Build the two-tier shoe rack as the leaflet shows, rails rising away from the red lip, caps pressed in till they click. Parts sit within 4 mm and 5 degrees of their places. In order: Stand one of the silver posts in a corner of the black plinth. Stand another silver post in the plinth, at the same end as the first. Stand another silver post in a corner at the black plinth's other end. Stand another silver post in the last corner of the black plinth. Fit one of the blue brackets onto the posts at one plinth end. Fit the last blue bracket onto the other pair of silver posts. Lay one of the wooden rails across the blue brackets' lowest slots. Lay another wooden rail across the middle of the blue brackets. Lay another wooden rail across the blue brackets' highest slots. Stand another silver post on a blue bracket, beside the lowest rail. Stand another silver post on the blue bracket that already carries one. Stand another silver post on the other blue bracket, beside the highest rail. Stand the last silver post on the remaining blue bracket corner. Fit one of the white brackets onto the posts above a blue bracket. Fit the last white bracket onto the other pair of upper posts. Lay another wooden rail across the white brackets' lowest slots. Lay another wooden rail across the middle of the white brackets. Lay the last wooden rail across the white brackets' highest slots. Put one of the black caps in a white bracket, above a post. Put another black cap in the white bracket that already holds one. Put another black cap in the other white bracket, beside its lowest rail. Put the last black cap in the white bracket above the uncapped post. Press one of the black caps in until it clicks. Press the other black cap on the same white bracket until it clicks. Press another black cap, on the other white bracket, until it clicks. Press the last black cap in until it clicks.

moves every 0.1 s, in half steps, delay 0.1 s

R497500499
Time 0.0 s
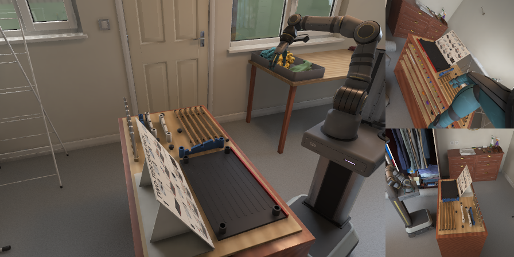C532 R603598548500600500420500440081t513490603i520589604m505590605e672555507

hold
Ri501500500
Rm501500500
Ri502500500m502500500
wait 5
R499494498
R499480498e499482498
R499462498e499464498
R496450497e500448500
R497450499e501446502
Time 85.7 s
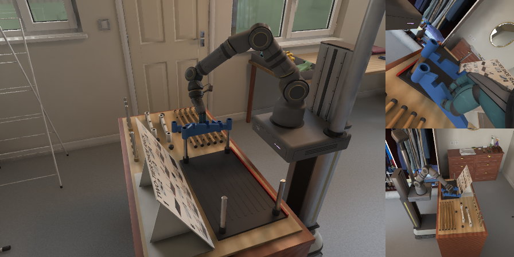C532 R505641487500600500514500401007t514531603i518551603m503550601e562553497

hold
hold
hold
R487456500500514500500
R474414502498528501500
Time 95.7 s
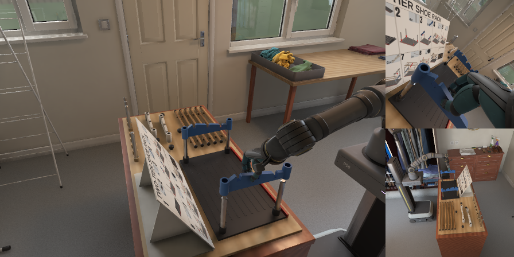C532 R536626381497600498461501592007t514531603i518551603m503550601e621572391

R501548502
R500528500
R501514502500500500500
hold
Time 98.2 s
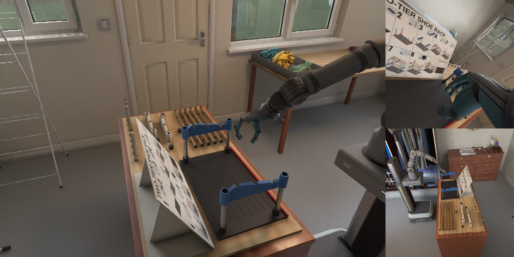C532 R541620423492600497414495551031t513518604i520561605m505561605e641545415

R503516528
R501506511
R499502503500500500500
hold
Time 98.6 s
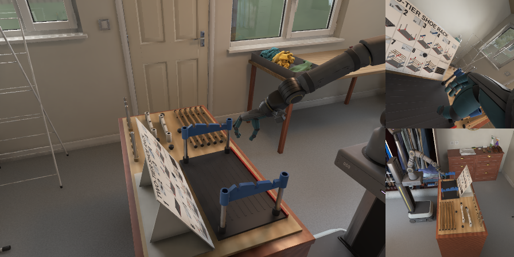C532 R542623430490600498409492540031t513518604i520561605m505561605e641544419

hold
B500497500
B500489500
B501476500
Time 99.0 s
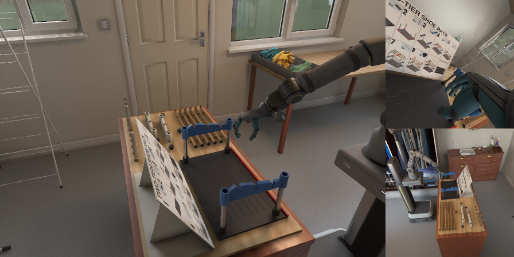C532 R542623431491600498409492541031t513518604i520561605m505561605e641544419

B501463500
B501452501
B501443501
B502436501
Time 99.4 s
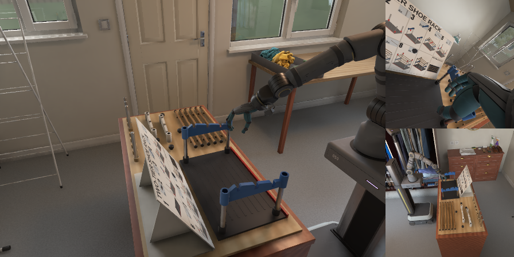C532 R536623445491600498409492541031t513518604i520561605m505561605e637544431

B502431500
B501429500
B501430500
B501435501
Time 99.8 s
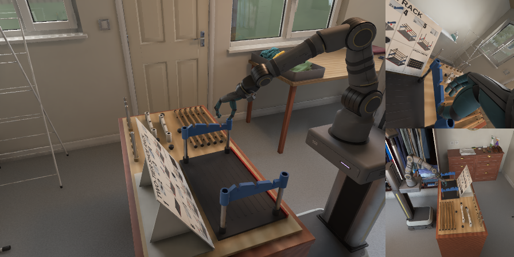C532 R527623471491600498409492541031t513518604i520561605m505561605e628544457

B502441501
B501449501
B501459500
B501472500
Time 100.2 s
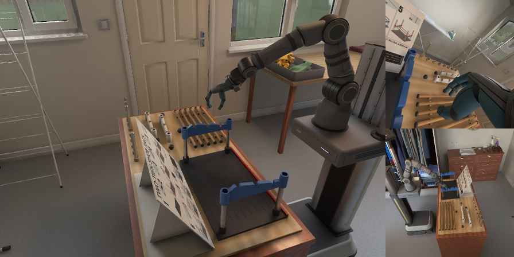C532 R520623493491600498409492541031t513518604i520561605m505561605e620544480

B501485500
hold
hold
hold
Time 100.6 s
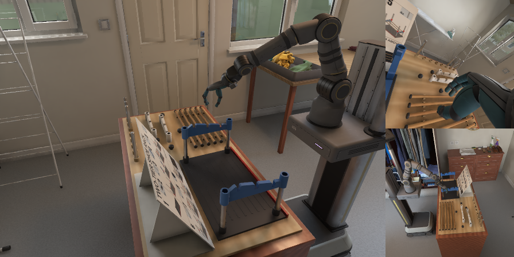C532 R518623498491600498409492541031t513518604i520561605m505561605e618544487

hold
R499502507500498500500
R503514530500492500500t500504500i500496500m500496500
R506528557501484502500
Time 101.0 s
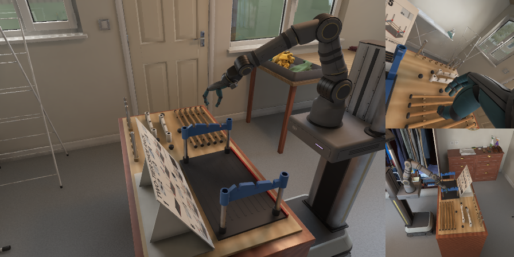C532 R518623498491600498409492540031t513518604i520561605m505561605e618544487

R509544582501474502500i500496500m500496500
R510552593502468504500t500501500i500499500m500499500
R510556598504464503500t500503500i500499500m500499500e489516608
R511558599504462504500t500502500i500499500m500498500e494528628
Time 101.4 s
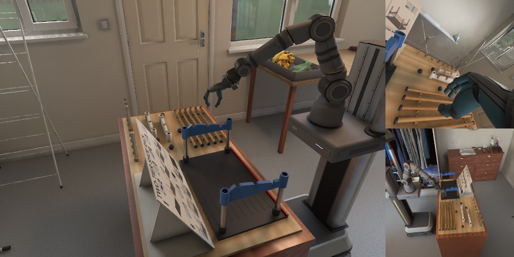C532 R519630510490599497404491527023t513521604i520557605m505557605e616545494

R510560602504462504500m500499500e503542646
R509564609504458507500t500499500i500501500m500501500e514564669
R511568617504454507500t500503500i500499500m500499500
R511574622502452508500t499500500i500500501m500500501
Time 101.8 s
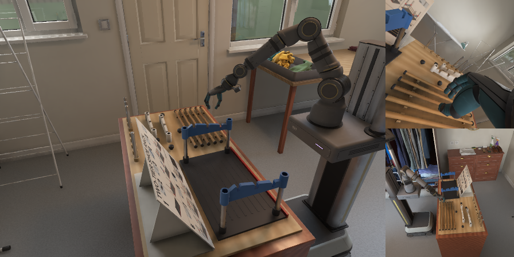C532 R521640525489599498401489506021t513523604i520556605m505557605e616550515

R512578623503452510500t500501500i500499500m500499500
R510578606504456507500t500499500
R509570585504464507500
R506558553502474504500
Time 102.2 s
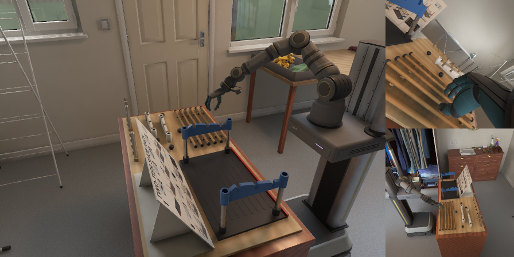C532 R523652543486599496403485481019t513523604i520555605m505555605e621569541

R503542530502482504500
R502526513
hold
hold
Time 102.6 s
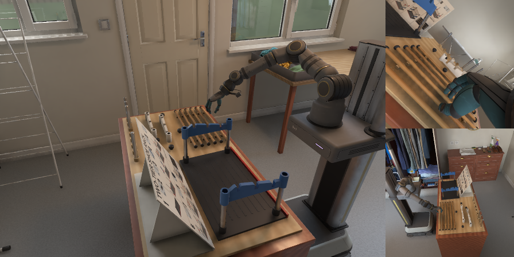C532 R523659549485599495406484471020t513523604i520555605m505555605e623580548

hold
hold
hold
R499500498
R500500496
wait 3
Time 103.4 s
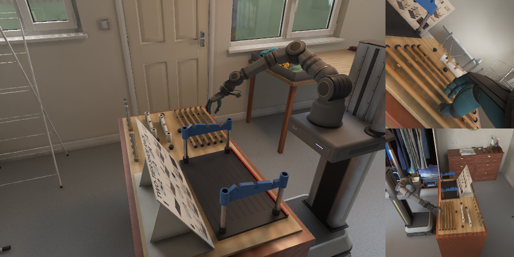C532 R524659549485599495406484471020t513523604i520555605m505555605e623581548

R501526497
R502554495
R502572495
R500572496
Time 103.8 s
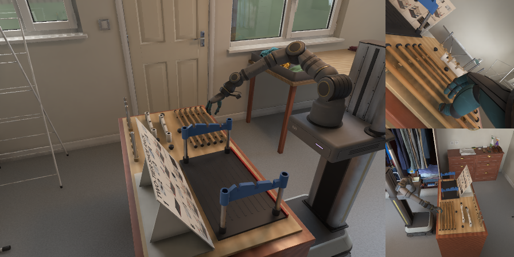C532 R524662548485599495406484471020t513523604i520555605m505555605e622583549

R500560496
R501546497
R499528498
hold
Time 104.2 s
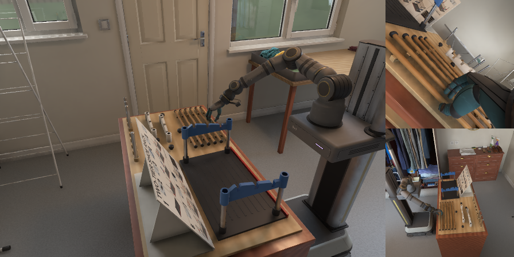C532 R524673548485599495406484471020t513523604i520555605m505555605e621589550

hold
hold
Rt500504500i498497500m499500500
Rt500508499i499494498
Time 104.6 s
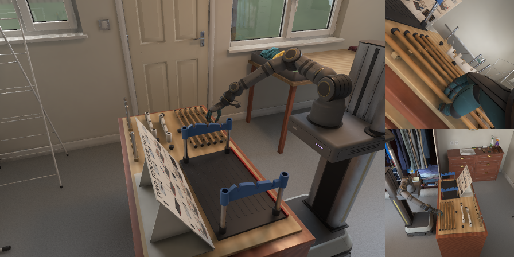C532 R524674548484599495406484471019t513523604i520555605m505555605e620591551

Rt501510498i499494498m499497500
Rt501510497i500494498m499494497
Rt501511497i499494498
Rt501511496m499494497
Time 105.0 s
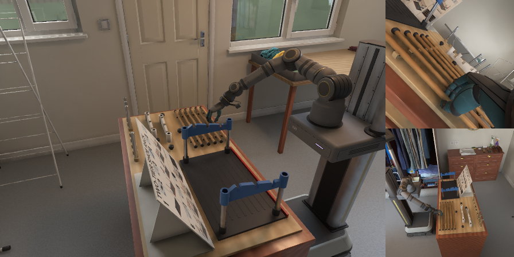C532 R524674548484599495406484471008t513529603i519550604m504551603e621591551

Rt500511496m500494497
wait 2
R500496500
R500490500
R500484500
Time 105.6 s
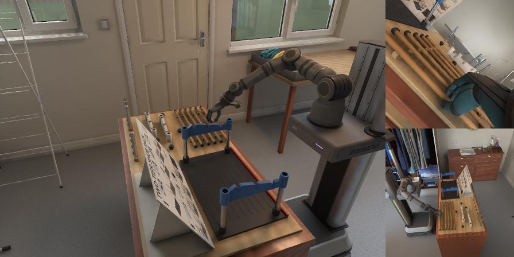C532 R524674548485599495406484471007t513530603i518549603m503550602e620591551

R499476498
R499466498
R499452498
R500420500
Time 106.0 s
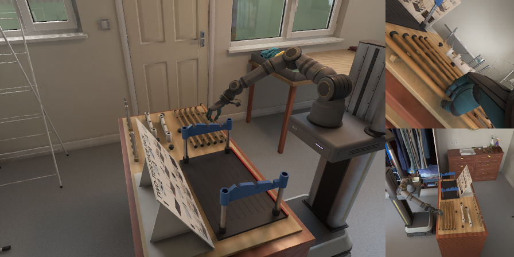C532 R524671548485599495406484471007t513530603i518549603m503549602e621588550

R500388500
R500362500
R499358498
R499394498
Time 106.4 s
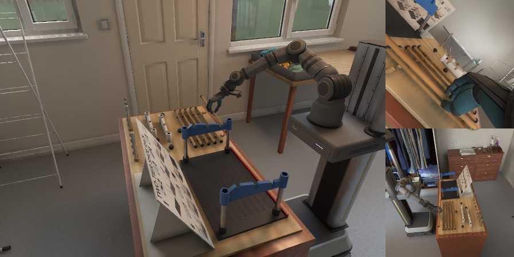C532 R524656548484599495406484471007t513530603i518549603m503549602e623578548

R499438498
hold
hold
hold
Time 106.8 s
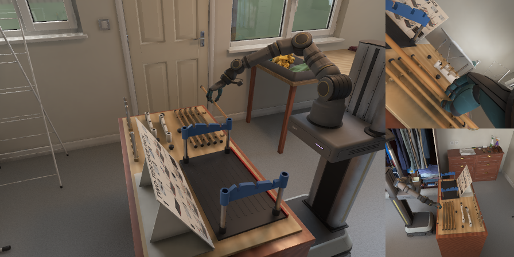C532 R524643548485599495406484471007t513530603i518549603m503549602e625571545

hold
R486460480
R472424458500498500500
R458402425
R450406400
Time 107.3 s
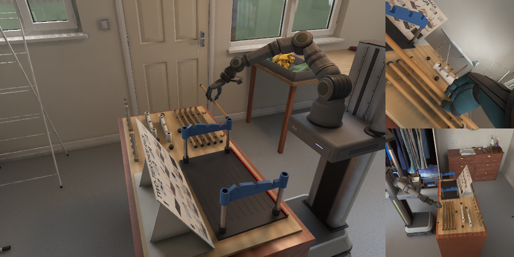C532 R523639546485599495406484471007t513530603i518549603m503549602e625569543

R450424380
R451436368
R458448360
R464456355
